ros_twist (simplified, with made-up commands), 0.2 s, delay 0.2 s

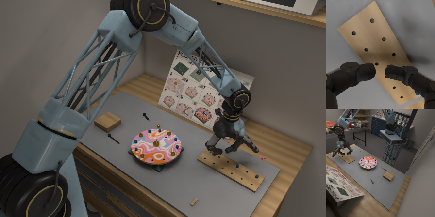R 730 162 943, 0 0 -100, 99 -12 0, 13, tips 0 -20 158, 30 124 157, 0 17 160, -30 124 157. Camera 164 -516 1778, 32 74 -59, 92 -39 2

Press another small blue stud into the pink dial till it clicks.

twist: {linear: {x: 0.056, y: -0.048, z: -0.081}, angular: {x: 0.00, y: 0.01, z: -0.04}}
gripper: {position: 0.014}
thumb: {thumb_x: 0.000, thumb_y: 0.000, thumb_z: 0.000}
index: {index_x: 0.000, index_y: 0.000, index_z: 0.000}
middle: {middle_x: 0.000, middle_y: 0.000, middle_z: 0.000}
ring: {ring_x: 0.000, ring_y: 0.000, ring_z: 0.000}
